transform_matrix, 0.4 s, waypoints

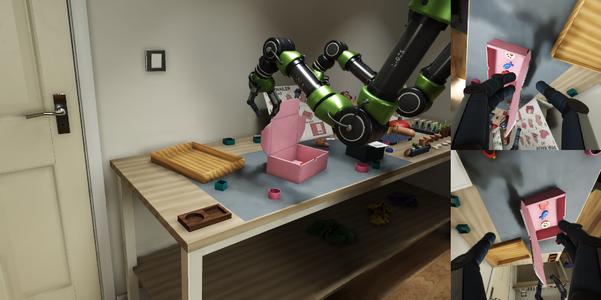R 626 -133 1041, -1 31 -95, -99 10 4, 103, tips 0 -60 146, 12 60 148, -12 59 148. L 594 155 1042, 5 -31 -95, 95 31 -5, 33, tips 0 25 145, 12 -24 147, -12 -24 147. Base. Camera -146 997 1277, 71 -63 -32, -66 -75 3
right matrix: -0.108 -0.994 -0.010 0.626 -0.944 0.100 0.314 -0.133 -0.311 0.043 -0.949 1.041; gripper: 0.103; thumb: 0.000 -0.060 0.146; index: 0.012 0.060 0.148; middle: -0.012 0.059 0.148
left matrix: -0.314 0.948 0.051 0.594 0.898 0.314 -0.308 0.155 -0.308 -0.051 -0.950 1.042; gripper: 0.033; thumb: 0.000 0.025 0.145; index: 0.012 -0.024 0.147; middle: -0.012 -0.024 0.147
base: 0.000 0.000 0.000

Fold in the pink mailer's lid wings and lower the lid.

right matrix: -0.108 -0.994 -0.010 0.626 -0.944 0.100 0.314 -0.134 -0.311 0.043 -0.949 1.041; gripper: 0.126; thumb: 0.000 -0.075 0.145; index: 0.012 0.074 0.147; middle: -0.012 0.074 0.147
left matrix: -0.314 0.948 0.050 0.594 0.898 0.314 -0.308 0.155 -0.308 -0.052 -0.950 1.041; thumb: 0.000 0.026 0.145; index: 0.012 -0.025 0.147
